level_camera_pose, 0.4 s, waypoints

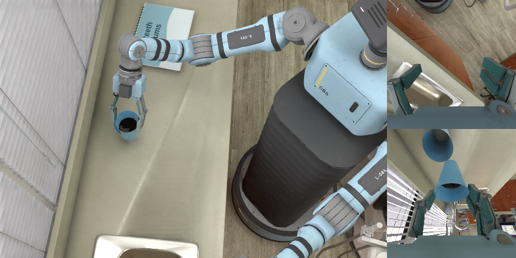R -187 1139 533, -13 82 -55, 97 0 -23, 68. L 181 1209 86, 0 100 0, 64 0 -77, 120. Camera 1342, 1 91 41, 100 -1 0
R453785383487582445597500477068 L545802271500600500564500423120

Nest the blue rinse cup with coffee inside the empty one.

R449784391486583446597500475067 L546802271
